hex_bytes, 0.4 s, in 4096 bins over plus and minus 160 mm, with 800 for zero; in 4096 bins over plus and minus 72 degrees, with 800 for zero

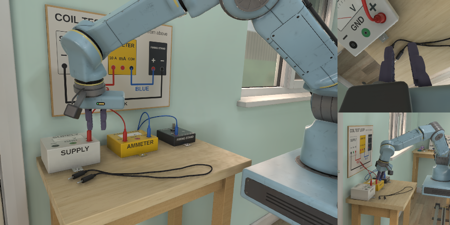R -185 145 555, -6 95 30, 99 1 17, 20. Camera 264, 1 19 98, 100 -4 0

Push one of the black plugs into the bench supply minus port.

78082388A7C85BAA3DB77
